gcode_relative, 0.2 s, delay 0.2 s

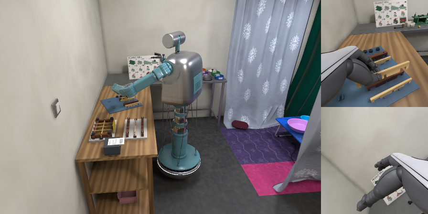R 499 -326 402, 97 23 7, 22 -97 11, 96, tips 15 -12 123, 21 106 124, 4 106 125. L 498 181 118, -31 -48 -82, -83 55 0, 1, tips 15 -38 124, 21 -54 125, 4 -54 125. Base. Camera -785 1673 1020, 46 -76 -47, -86 -51 -1

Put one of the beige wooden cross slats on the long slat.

T2 G91 G1 X-31.9 Y33.7 Z0.3 A-0.1 B0.0 C-2.3 S0.0
